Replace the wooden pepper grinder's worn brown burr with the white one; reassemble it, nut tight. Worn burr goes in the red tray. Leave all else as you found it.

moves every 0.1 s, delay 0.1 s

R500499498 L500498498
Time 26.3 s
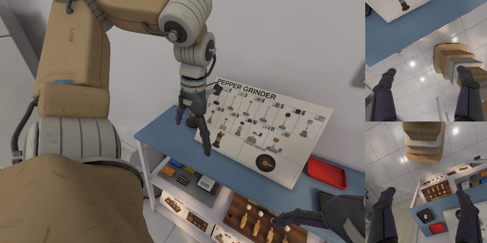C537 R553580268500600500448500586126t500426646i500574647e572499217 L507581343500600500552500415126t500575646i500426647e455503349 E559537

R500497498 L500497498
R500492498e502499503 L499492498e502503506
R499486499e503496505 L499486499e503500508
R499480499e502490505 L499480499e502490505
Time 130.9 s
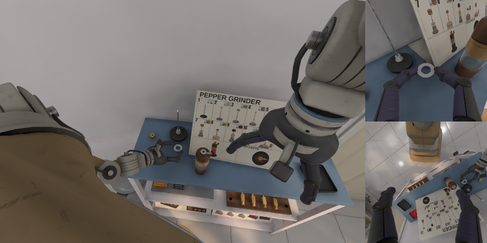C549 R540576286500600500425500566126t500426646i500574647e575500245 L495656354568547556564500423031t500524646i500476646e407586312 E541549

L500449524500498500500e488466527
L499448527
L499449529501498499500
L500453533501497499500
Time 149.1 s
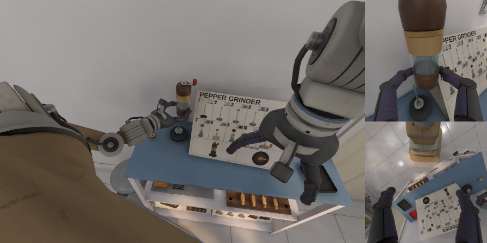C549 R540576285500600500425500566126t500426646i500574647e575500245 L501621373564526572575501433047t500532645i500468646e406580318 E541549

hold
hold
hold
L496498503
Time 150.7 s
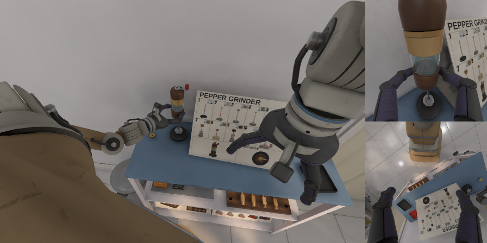C549 R540576285500600500425500566126t500426646i500574647e575500245 L495632381564526572575501433047t500532645i500468646e407582317 E541549

hold
hold
hold
L500499499
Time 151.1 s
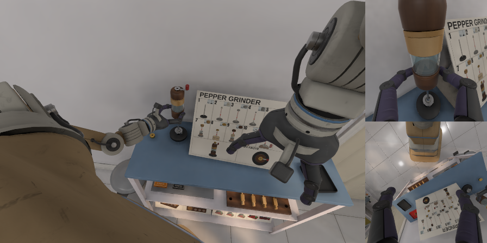C549 R540576285500600500425500566126t500426646i500574647e575500245 L495633381564526572575501433047t500532645i500468646e407582317 E541549

L500500499
L500501498
L500502498
L500502498
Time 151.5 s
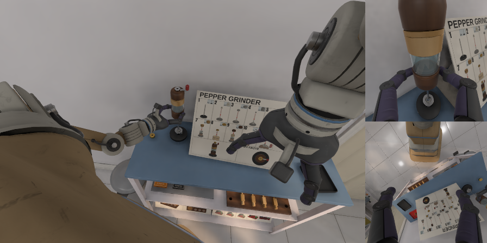C549 R540576285500600500425500566126t500426646i500574647e575500245 L495633381564526572575501433047t500532645i500468646e408582317 E541549

L500502498
L500501498
L500500499
hold
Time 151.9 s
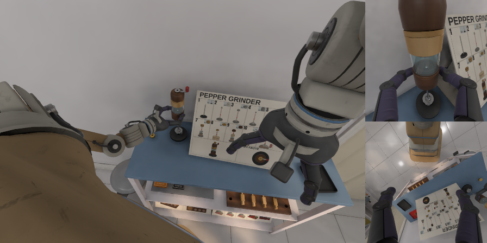C549 R540576285500600500425500566126t500426646i500574647e575500245 L495635381564526572575501433047t500532645i500468646e408583316 E541549

hold
hold
L500504498
L500513498
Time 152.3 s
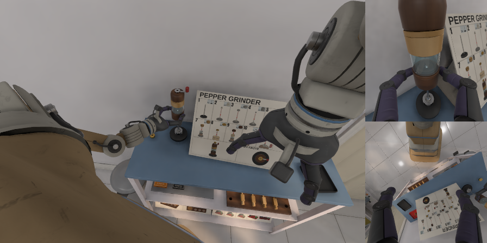C549 R540576285500600500425500566126t500426646i500574647e575500245 L495635381564526572575501433047t500532645i500468646e409584316 E541549

L500521498e512514496
L500525498e515516495
L500523499e515515494
L500519498e513513494
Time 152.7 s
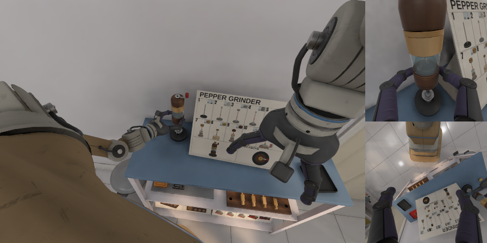C549 R540576285500600500425500566126t500426646i500574647e575500245 L495645381564525572575501433047t500532645i500468646e414590313 E541549

L500512498e510509496
L500508498e507506498
hold
hold
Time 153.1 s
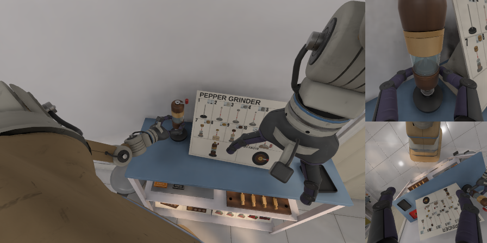C549 R540576285500600500425500566126t500426646i500574647e575500245 L495651381564526572575501433047t500532645i500468646e417593312 E541549

hold
hold
hold
L500502499
L500505499
